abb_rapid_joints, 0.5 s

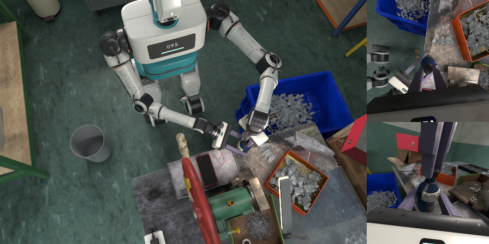R joints 36 -7 -53 66 -153 22 -3, 585 231 54, 59 74 -32, 79 -62 1, 61. L joints 78 29 -65 73 -110 104 146, 573 217 140, 4 5 -100, 96 29 5, 28. Torso joints 256. Camera 800 -158 1258, -34 11 -93, 31 95 0
T_ROB_R: MoveAbsJ [35.5,-6.9,-53.0,65.7,-153.1,22.0,-3.5], vmax, fine, tool0;
T_ROB_R: g_MoveTo 60.7;
T_ROB_L: MoveAbsJ [77.8,29.2,-65.4,73.0,-109.7,104.1,145.7], vmax, fine, tool0;
T_ROB_L: g_MoveTo 28.3;
Set_torso [256.1];

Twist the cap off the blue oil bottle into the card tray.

T_ROB_R: MoveAbsJ [35.5,-6.8,-53.0,65.8,-153.1,22.0,-3.5], vmax, fine, tool0;
T_ROB_R: g_MoveTo 85.7;
T_ROB_L: MoveAbsJ [80.0,27.4,-65.0,71.2,-108.8,105.8,144.7], vmax, fine, tool0;
T_ROB_L: g_MoveTo 18.4;
